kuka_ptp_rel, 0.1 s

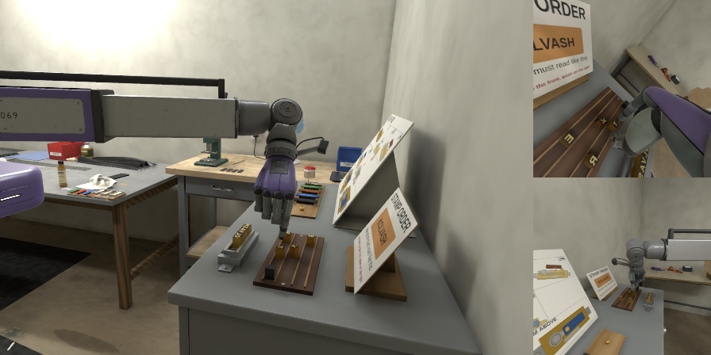R joints -28 91 224 -36 -100 103, 722 226 1013, 1 0 -100, 21 -98 0, 9, tips 15 28 122, 15 67 123, 6 36 87, -9 31 78, -18 32 70. Torso joints 706. Base. Camera 870 -349 1260, -30 92 -24, 95 32 4

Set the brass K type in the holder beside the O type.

PTP_REL {A1 0.42, A2 -0.18, A3 16.2, A4 1.38, A5 -2.69, A6 4.48}
GRIP(8.7)
